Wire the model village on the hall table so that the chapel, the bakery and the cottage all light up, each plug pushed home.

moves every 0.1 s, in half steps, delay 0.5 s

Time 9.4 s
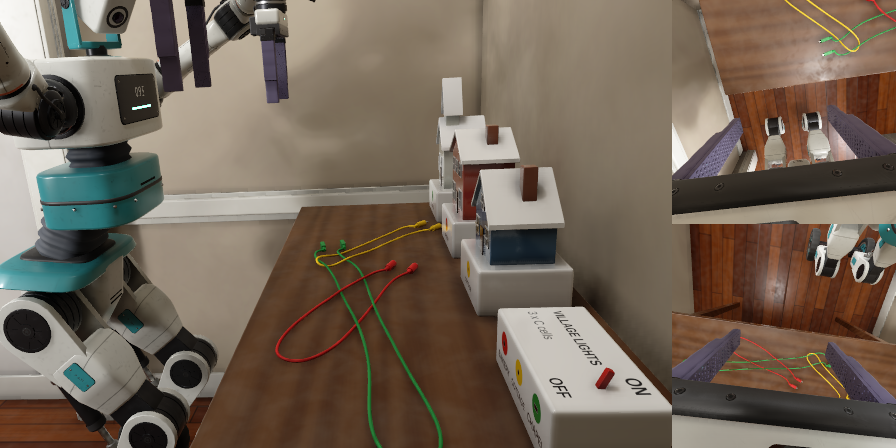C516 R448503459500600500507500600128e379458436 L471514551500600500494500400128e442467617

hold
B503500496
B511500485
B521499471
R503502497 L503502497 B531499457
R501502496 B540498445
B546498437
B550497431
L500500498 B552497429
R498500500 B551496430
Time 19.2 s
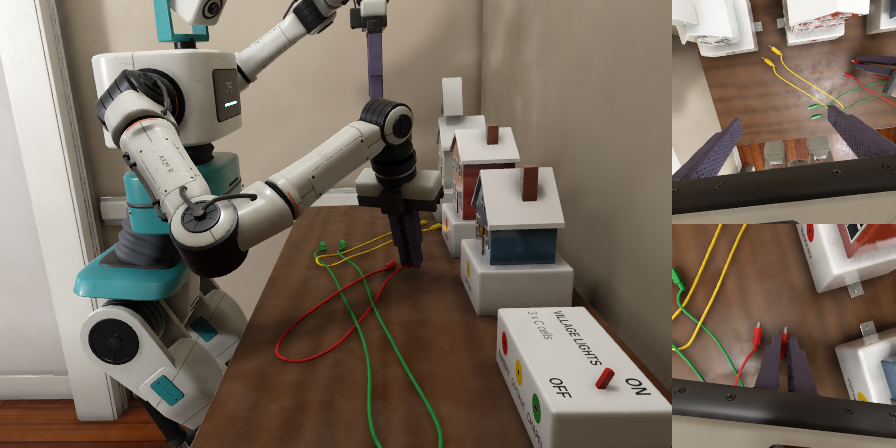C516 R530580474518593531587500451010e458547420 L521514535500600500495500400128e492467601

R488488388498544501500
R488492388498544501500
R488498388498544500500
R488504388497546497500
R486510390497544497500
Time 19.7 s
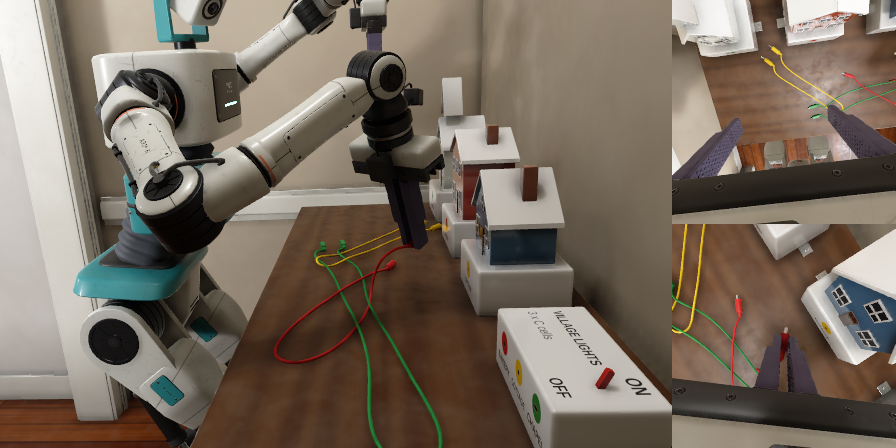C516 R528565450523595523568501427010e451536410 L521514535500600500495500400128e492467601

R488514390499542496500
R496520390501538496500
R506526399501534496500
R527538430499528496500
R546544464497522495500
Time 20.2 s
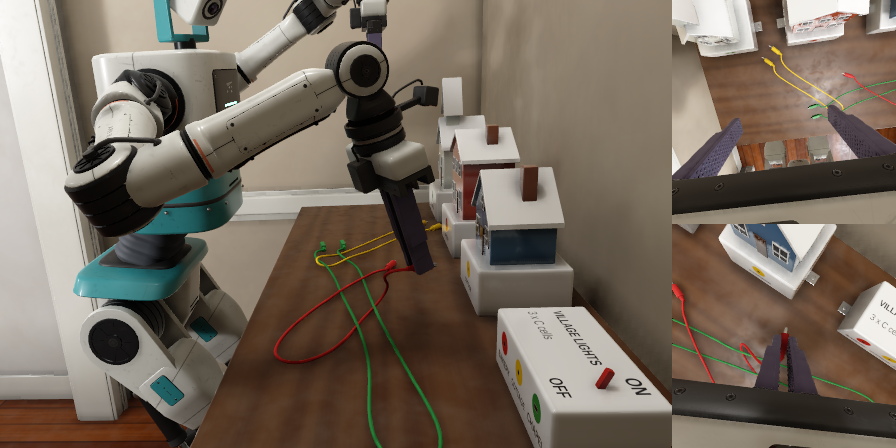C516 R525564419529595510532500405010e436527402 L521514535500600500495500400128e492467601

R551532486499512498500
R542516496
R522506501
hold
R501500502499500498500
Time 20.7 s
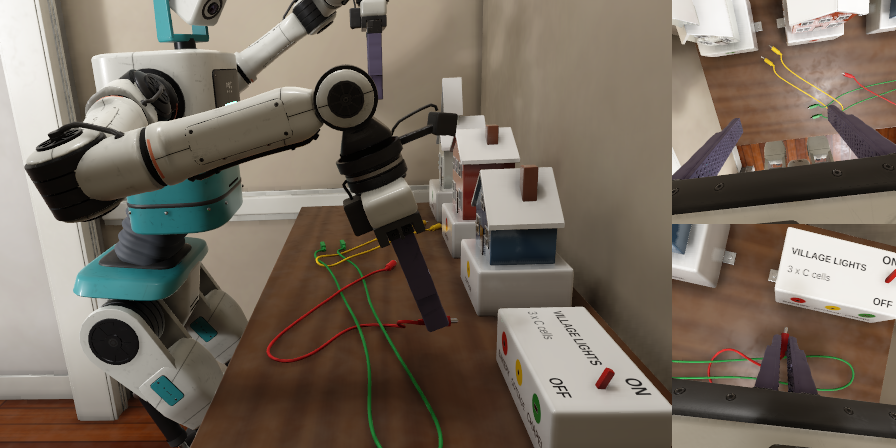C516 R526570392534594500498501400010e431524400 L521514535500600500495500400128e492467601

hold
hold
hold
R504498501
R510498500
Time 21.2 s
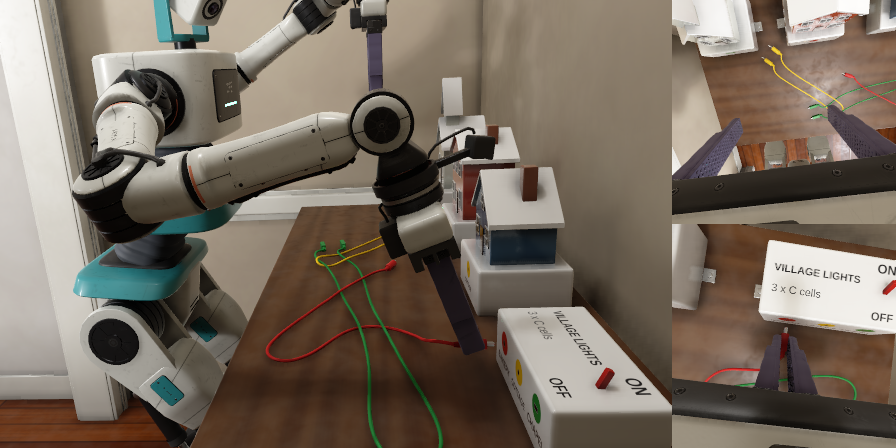C516 R535575390535594498493500400010e439530404 L521514535500600500495500400128e492467601

R512498501500500502500
R511500498
R509500498
R509500498
R511500498
R513498499
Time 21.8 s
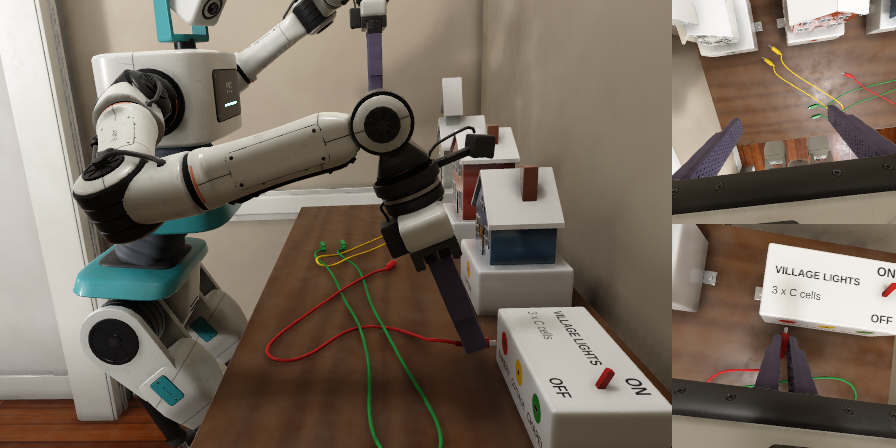C516 R536575390536593497492500400010e440530404 L521514535500600500495500400128e492467601

R515498499
R516498500499500496500
R519498498499500494500
R523498499500500492500
R523496497
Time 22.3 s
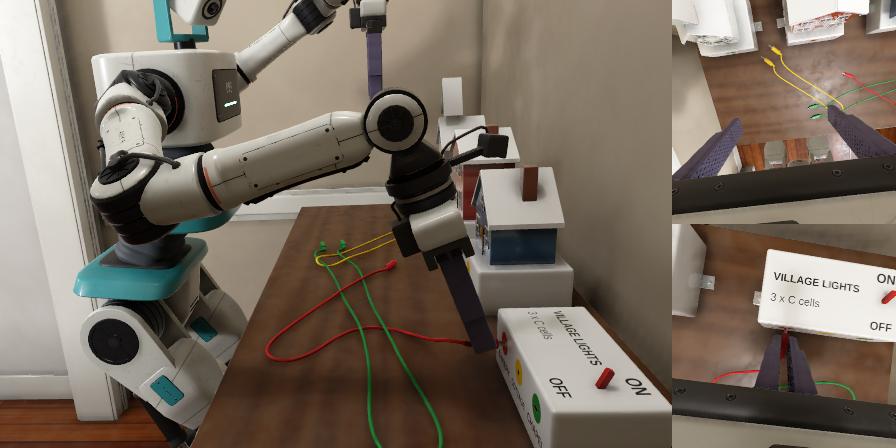C516 R538575390534594497493500400010e444531405 L521514535500600500495500400128e492467601

hold
R516496500
hold
hold
R510498500499500496500
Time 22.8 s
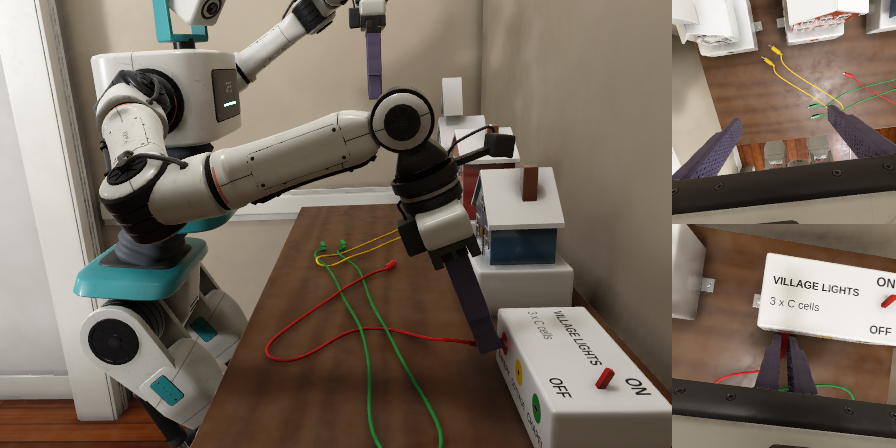C516 R540575390534594497492500400010e446532406 L521514535500600500495500400128e492467601

R504500501500500498518
R502500500
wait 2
R500500500500500500500
hold
R498496501 L500504502500500500479
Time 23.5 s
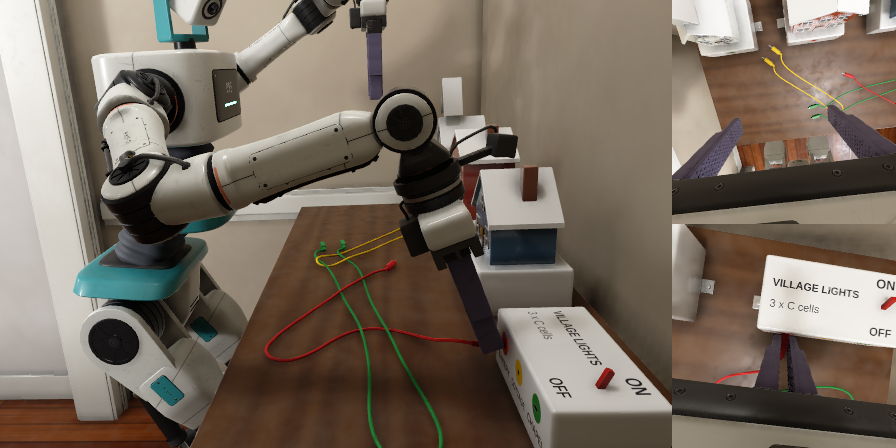C516 R540575390534594498493500400010e446532406 L521514535500600500495500400128e492467601

R487478503 L497520512
R472460512500498500500 L496540524500500500460
R461448542500488502500 L493564539500500500460
R459448576499474504500e474488490 L490582549500500500460
R469464602499466506500 L489590553500500500460
R480486617501460506500 L492590551500500500460
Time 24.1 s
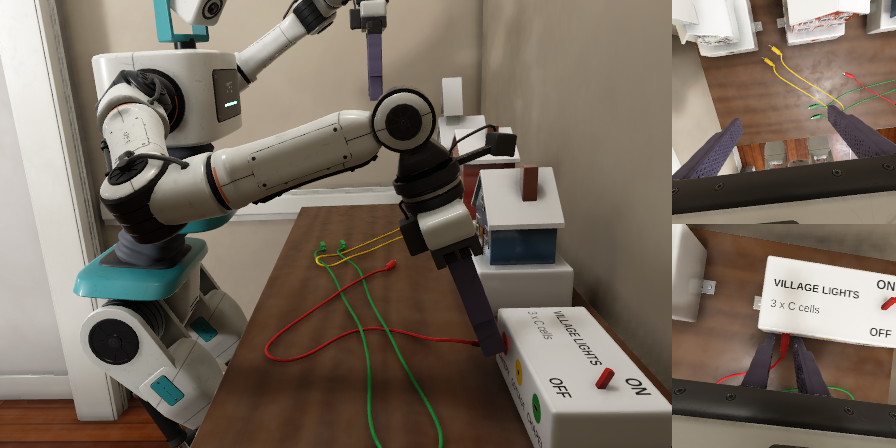C516 R539574390534594498493500400028e446531406 L521515535500600500495500400128e492467601

R486496624501454506500 L493582548500500502478e499534553
R488500627501452504500 L492568541e495526544
R488502627503450503500 L492550531
R488506625503448503500 L495536519
R489508623504450501500 L498518510
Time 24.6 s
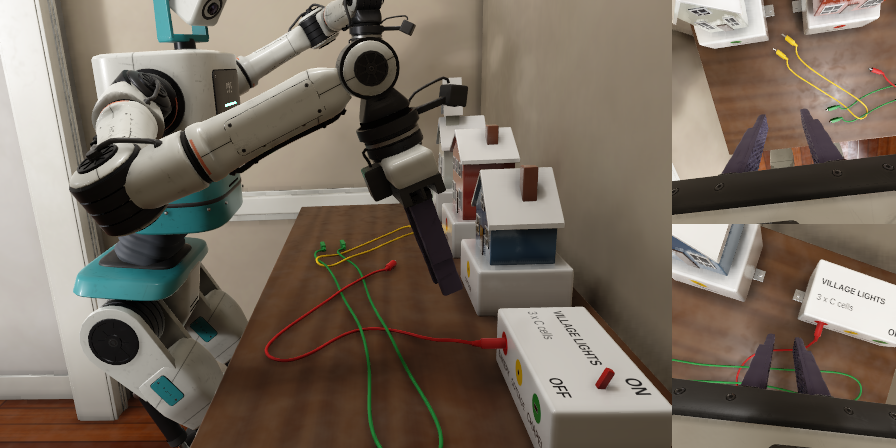C516 R530562408532595503513499401028e439528403 L519536547501600500495500400039e494475616

R489510623504452499500
R489510623505454497500e536516521
R487516620505458497500e536512521
R489526604505464497500
R490534584505472497500
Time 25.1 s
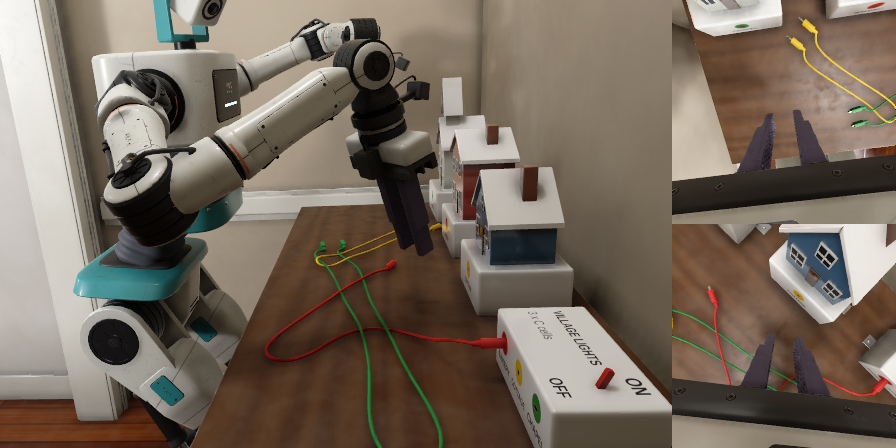C516 R526563443525595517556500417028e446532406 L517551556500600500495500400028e493482627

R492536558505482497500
R496532534503488497500
R496518516
hold
hold
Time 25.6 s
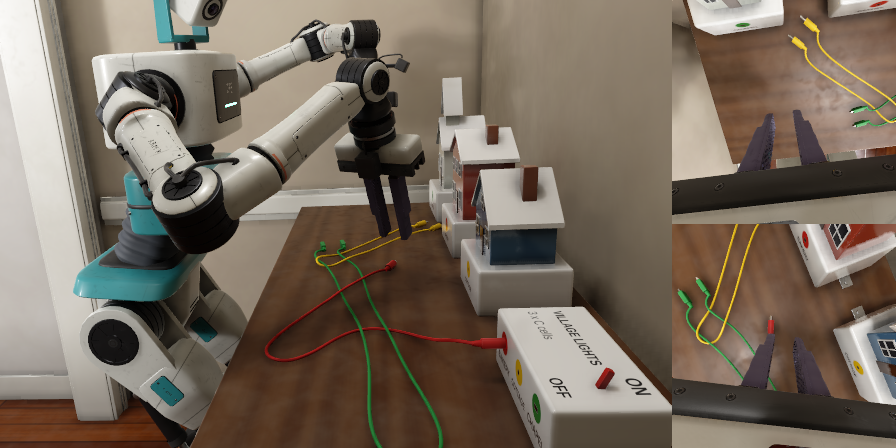C516 R523568474518594528584500445028e456538413 L517551556500600500495500400028e493483627

hold
hold
R500510500
R500520500
R498528500501500502500
R498534500
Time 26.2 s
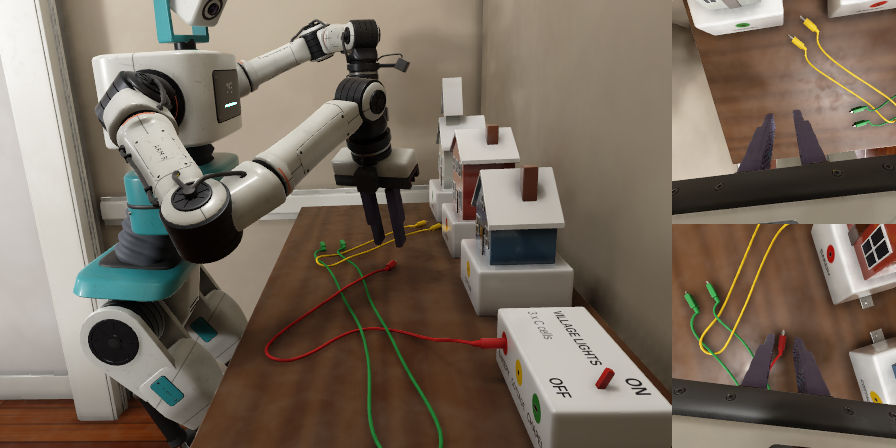C516 R522573481518593531588499452028e457542416 L517551556500600500495500400028e493483627

R500534500
R500530500
R498522500
R498516500
hold
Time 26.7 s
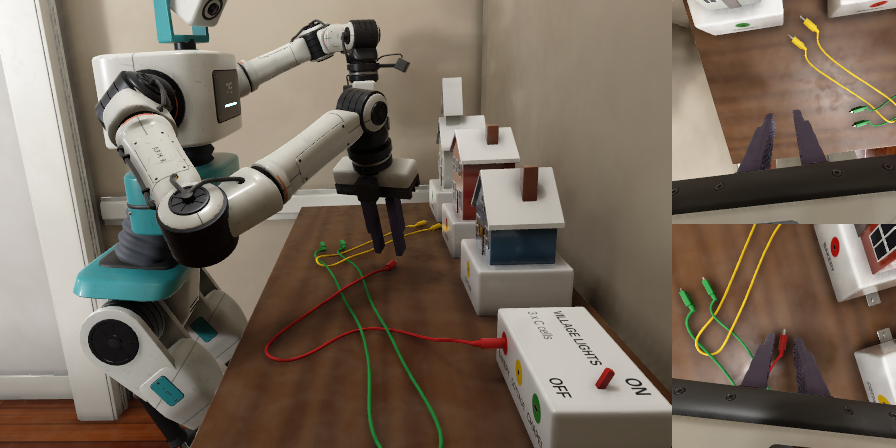C516 R521578481517593532588501452028e456543415 L517551556500600500495500400028e493483627

hold
R500502500500500500472
hold
hold
hold
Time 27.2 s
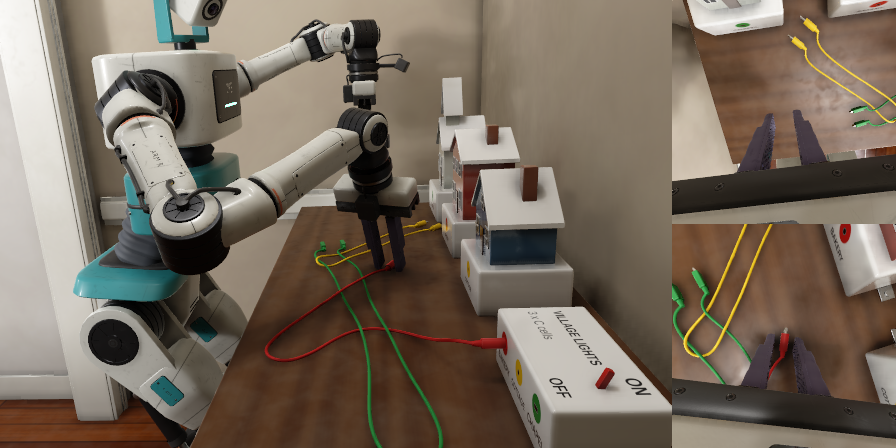C516 R521585480517593532588501452028e453545415 L517551556500600500495500400028e493483627

hold
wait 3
R503480505
R509458513498506501500
R517442525497526503500
R519440533495542505500
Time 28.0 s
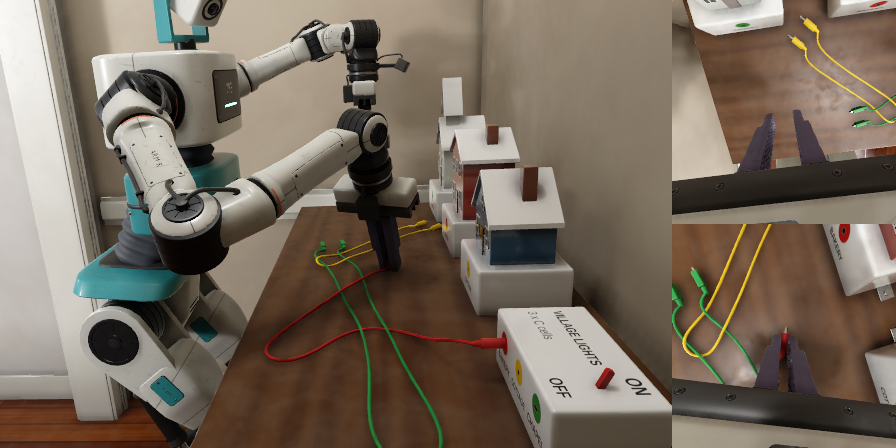C516 R521585480517593532587500452010e453545415 L517551556500600500495500400028e493483627

R519450540495548505500
R520464546497550503500e559476537
R519478550498552501500e556462532
R516486551498552500500e554462534
R518494552499552498500e551464537
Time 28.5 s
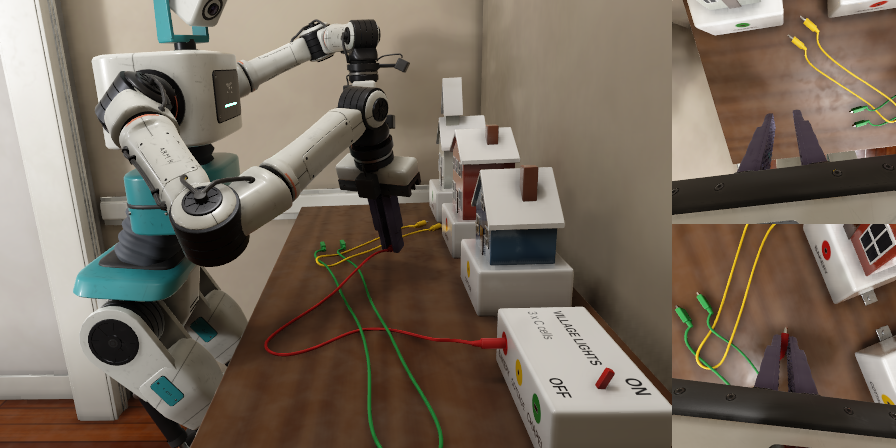C516 R524575484519594528580501440010e459543418 L517551556500600500495500400028e493483627

R522500553501552496500e547466542
R527508550501550496500e544476550
R535516543501548494500e539482551 L500502500
R543526525504546493500e526494539
R548532507504538493500
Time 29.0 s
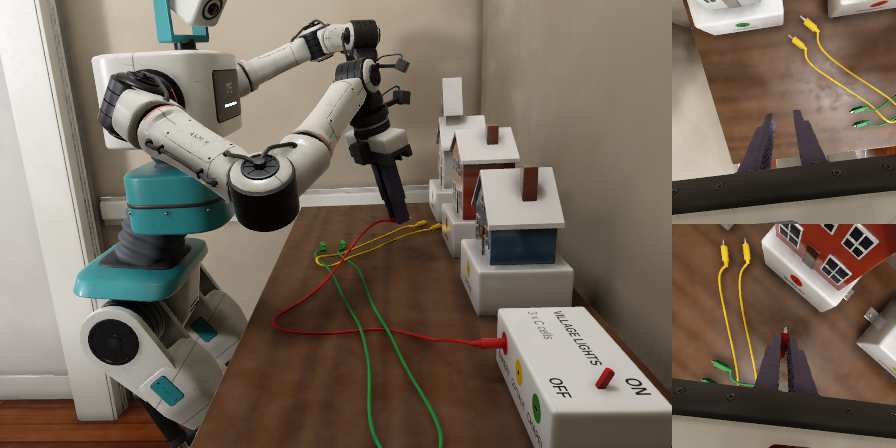C516 R528568497527595513543500410010e475536428 L517551556500600500495500400028e493483627

R542526498501520496500
R534514496500506498500
R519504498
hold
hold
